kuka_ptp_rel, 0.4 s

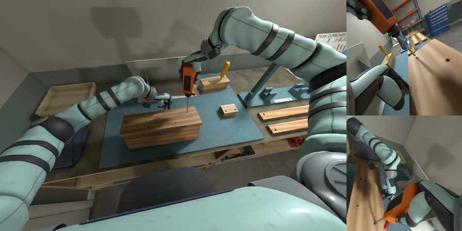R joints 74 67 -51 110 120 -81 45, 452 -137 299, -23 10 -97, 74 67 -11, 34, tips 3 14 103, 18 59 105, 7 62 107. L joints 62 29 -59 85 103 -61 8, 460 -56 121, -23 -20 -95, -38 92 -10, 0, tips 18 -37 68, 14 -40 105, 5 -36 63. Torso joints 299. Base. Head -10 52. Camera 102 -12 595, 55 -11 -83, -17 -98 1

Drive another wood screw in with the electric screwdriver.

R: PTP_REL {A1 -0.15, A2 -0.19, A3 -0.11, A4 0.01, A5 -0.36, A6 0.18, A7 0.03}
R: GRIP(18.8)
